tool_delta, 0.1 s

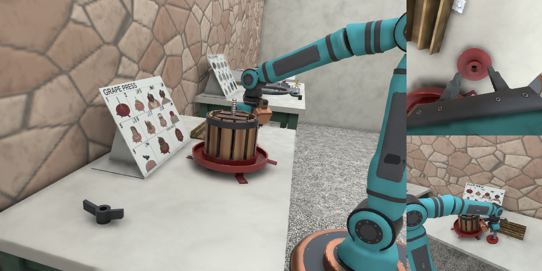R 209 359 1212, -1 100 0, 92 0 38, 60. Base. Camera 418, 2 30 95, 100 -5 0

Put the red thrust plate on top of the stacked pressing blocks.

R500499528500500500500
